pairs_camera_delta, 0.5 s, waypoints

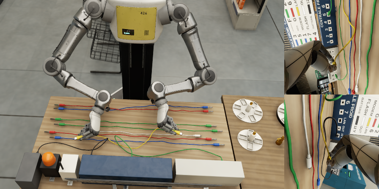R -311 221 1374, -79 58 21, 37 72 -59, 5, tips 15 32 135, 18 57 136, 7 48 68, -11 46 60. L 166 189 1360, 73 66 19, 45 -67 59, 4, tips 16 -33 134, 19 -58 136, 7 -48 68, -11 -46 60. Base. Camera 1246, 3 -65 -76

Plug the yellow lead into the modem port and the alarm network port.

R: position x=-3 y=-13 z=-26 rotation rx=+0.5 ry=-10.6 rz=-12.7 grip=-5 thumb thumb_x=+2 thumb_y=+21 thumb_z=-6 index index_x=+4 index_y=-21 index_z=-9 middle middle_x=+0 middle_y=+0 middle_z=+0 ring ring_x=+0 ring_y=+0 ring_z=+0 | L: position x=-124 y=-19 z=+6 rotation rx=-0.4 ry=+10.3 rz=+12.5 grip=-4 thumb thumb_x=+3 thumb_y=-27 thumb_z=-10 index index_x=+4 index_y=+28 index_z=-13 middle middle_x=+0 middle_y=+0 middle_z=+0 ring ring_x=+0 ring_y=+0 ring_z=+0 | base forward=+0 left=+0 turn_left=+0.0
